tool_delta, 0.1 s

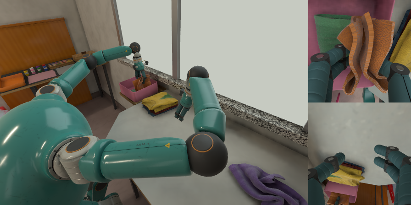R 106 463 581, -13 94 31, -65 15 -74, 49, tips 0 -34 145, 12 33 147, -12 33 147. L -124 490 1001, 9 99 -11, 63 -14 -76, 7, tips 0 12 144, 12 -11 146, -12 -12 146. Base. Camera 598, -4 56 83, 100 8 0

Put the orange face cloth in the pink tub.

R500500500500500500501t500500500i500500500m500500500 L500490510494500500493t500492496i500508497m500508497 B500500500
